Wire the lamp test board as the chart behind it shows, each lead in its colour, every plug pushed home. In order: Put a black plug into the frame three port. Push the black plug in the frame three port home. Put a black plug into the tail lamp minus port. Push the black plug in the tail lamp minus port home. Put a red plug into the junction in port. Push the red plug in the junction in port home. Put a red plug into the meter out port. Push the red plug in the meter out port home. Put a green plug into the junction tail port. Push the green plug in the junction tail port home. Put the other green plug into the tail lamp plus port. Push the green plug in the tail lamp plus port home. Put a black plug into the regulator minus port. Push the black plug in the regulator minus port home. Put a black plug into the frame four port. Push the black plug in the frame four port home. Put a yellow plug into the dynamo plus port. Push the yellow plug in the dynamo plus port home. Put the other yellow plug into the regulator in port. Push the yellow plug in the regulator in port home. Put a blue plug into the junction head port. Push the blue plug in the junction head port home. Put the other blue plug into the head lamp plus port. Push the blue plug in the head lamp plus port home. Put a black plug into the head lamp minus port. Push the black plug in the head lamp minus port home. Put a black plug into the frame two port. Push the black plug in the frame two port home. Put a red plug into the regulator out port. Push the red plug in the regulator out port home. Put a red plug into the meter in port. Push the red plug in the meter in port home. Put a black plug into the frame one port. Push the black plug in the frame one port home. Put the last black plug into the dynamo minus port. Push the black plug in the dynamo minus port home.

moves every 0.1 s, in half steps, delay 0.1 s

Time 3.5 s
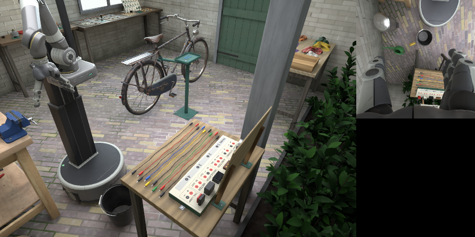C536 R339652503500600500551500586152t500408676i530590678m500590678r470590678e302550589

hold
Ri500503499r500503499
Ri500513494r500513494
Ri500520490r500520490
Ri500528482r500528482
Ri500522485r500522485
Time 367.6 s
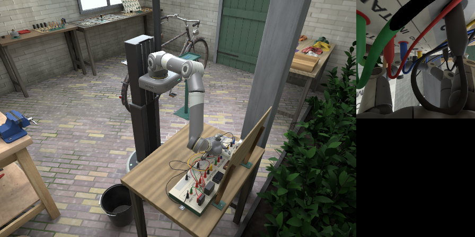C536 R571743503570556545453489588004t500483659i530594676m500511661r470594677e518633541

R499510502
R500508500
R500506500i500501500r500501499
Rt500507496m500489494
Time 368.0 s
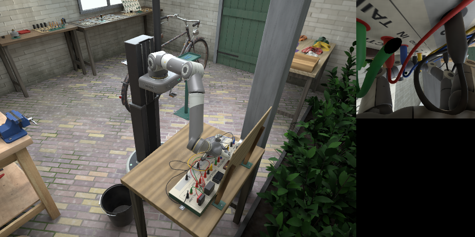C536 R571745503570556545453489588004t500483659i530594676m500511661r470594677e518634540

Rt500508496m500487493
Rt500509495m500486492
Rt500510494m500485491
Rt500511494m500483490
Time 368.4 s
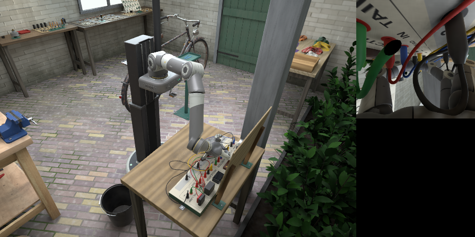C536 R571745503570556545453489588004t500483659i530595676m500511661r470595676e518634540

Rt500513493m500481488
R497502501505500497500t500515491m500477485
R493502502508500496500t500516490m500477484
R492504506507500498500m500476484
R491504508506502500500
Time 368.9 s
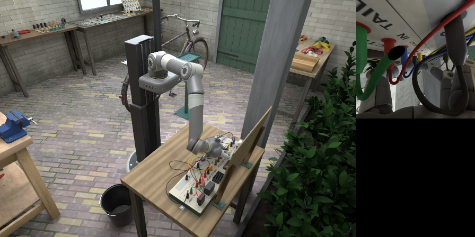C536 R571744503570554546453487587004t500483659i530595676m500511661r470595676e517635539

R494506506
R497510503503500499500
R499510502m500474481
R499510502
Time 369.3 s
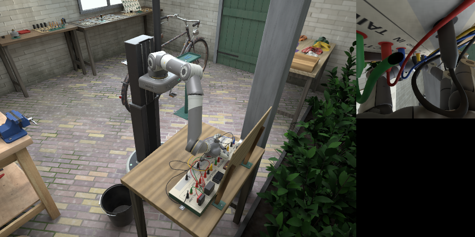C536 R570745504571553547453485587004t500484658i530595676m500512663r470595676e516637539

R499510504
R499510502
R499508502
R499508504
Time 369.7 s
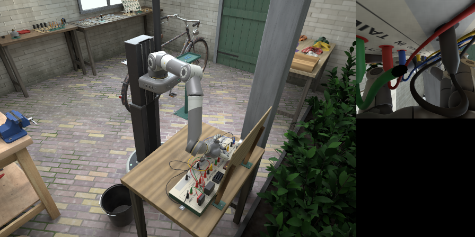C536 R570746504570553547453485587004t500484658i530595676m500512663r470595676e516637538

hold
hold
R499506502t500514492i500503499m500477483r500503499
R499504502500500500500t500506496i500514492m500489490r500514493
R500502500t500497499i500517491m500503496r500521488
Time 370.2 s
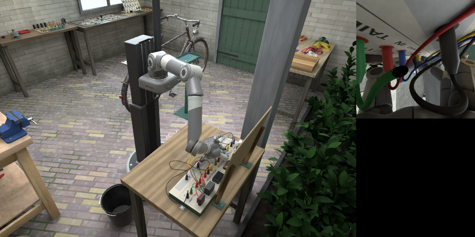C536 R570746504570553547453485587004t500484658i530596676m500512663r470596676e516637539

R500500500499500502500t500494500i500521487m500508497r500516490
R502496501492498512500t500493500i500521484m500509498r500516489
R504494501482498522500i500518485r500512490
R506494502478498529500t500498501i500511491m500503501
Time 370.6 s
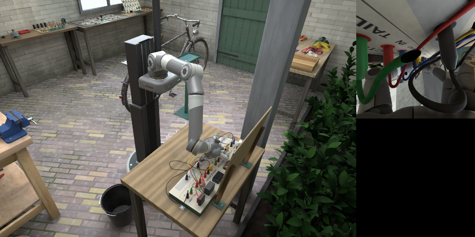C536 R570746503567558546453485587014t500480658i530618663m500517659r470616664e518635540

R505496504479496531500i500502498m500500501
R506498502479496531500i500497502r500503497
R504498501477496532500r500503497
R506496502477496532500r500503497
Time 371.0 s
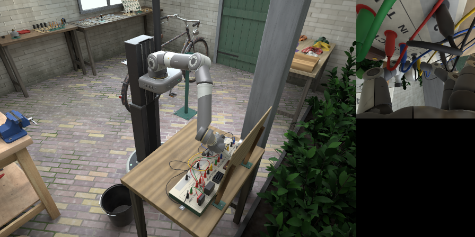C536 R570745503549580535454489588018t500478658i530622659m500520660r470619662e532624555

R505498504477498531500i500503497r500503497
R505498504477498531500t500500499i500503497r500503497
R505498504479496533500i500503497r500503497
R505498504479496533500
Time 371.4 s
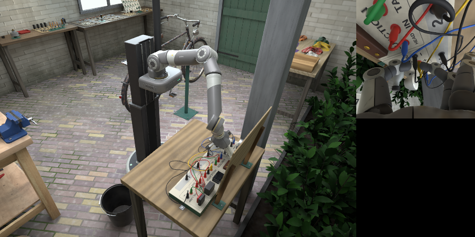C536 R571745504528594521454494589018t500478658i530619662m500520660r470617664e542622570

R505502504477496532500i500503497r500505496
R505502504477496531500i500503497r500506495
R506500502481498527500i500503497
R504500501488498519500r500505496
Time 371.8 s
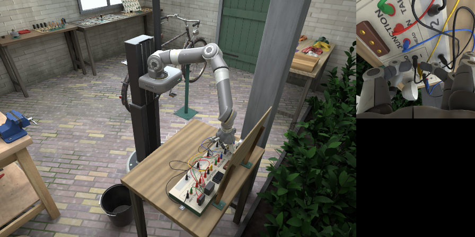C536 R571745504505600506453497588018t500478658i530617664m500520660r470618663e551626584

R502500501493500508500i500505496r500505496
Rr500505496
Rr500503497
Ri500505496
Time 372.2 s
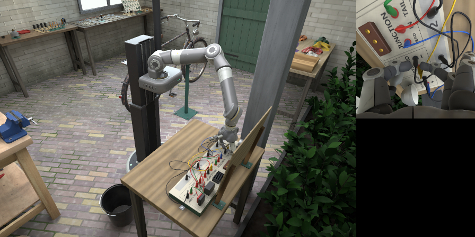C536 R571745504499600501453498588018t500478658i530619662m500520660r470623659e552627586

Ri500505496
Rt500504500m500496500
Rt500505500m500495500
Rm500495500
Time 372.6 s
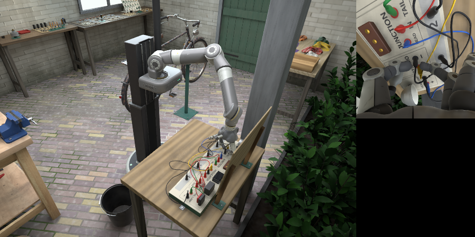C536 R571745504499600502453498588017t500479658i530623658m500519660r470624657e552627586

Rt500504500m500495500
Rt500503500m500495500
Rt500502498i500501499m500493496r500499501
Rt500511493i500498501m500481488r500494505
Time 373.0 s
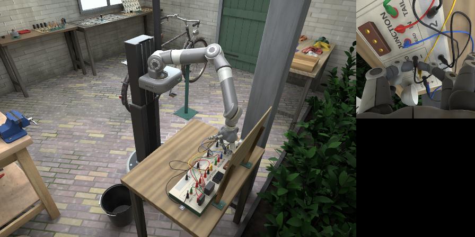C536 R571745504499600502453498588008t500483658i530623659m500514661r470624657e552627586

Rt500518488i500495504m500471479r500493506
Rt500520488i500492506m500470478r500492506
Ri500494505r500492506
R500502500t500520487i500496503m500469477r500492506
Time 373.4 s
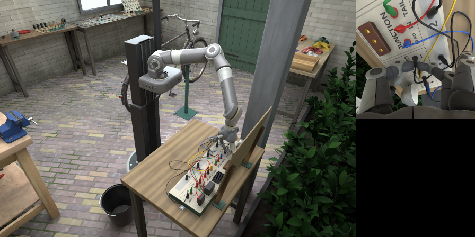C536 R571745504499600502453498588005t500484658i530611668m500513660r470615664e552627586

R500506500i500498501m500468477r500492505
R500512500i500498501r500492505
R500518500i500498501r500492505
R499524502i500495503r500492505
